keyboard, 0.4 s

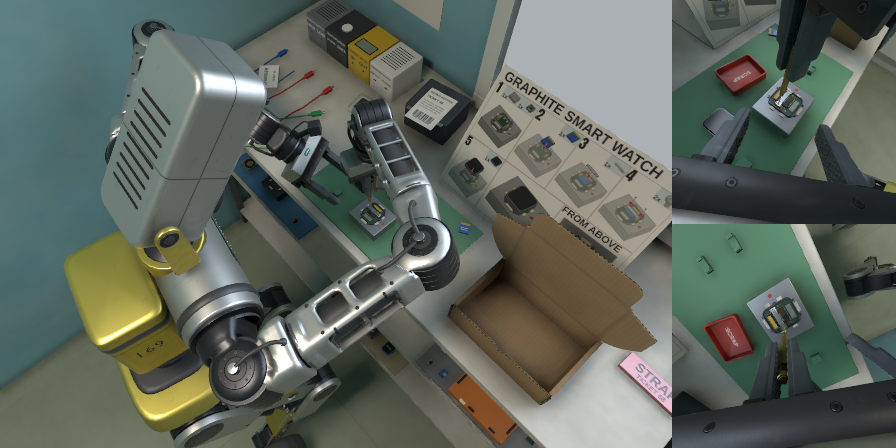R 27 892 606, 0 100 -1, -92 -1 -40, 8. L -37 913 627, 73 62 -29, -38 0 -93, 70. Base. Camera 1017, -4 86 50, 100 5 0

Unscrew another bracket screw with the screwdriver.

R> d2 w2 q46 x8
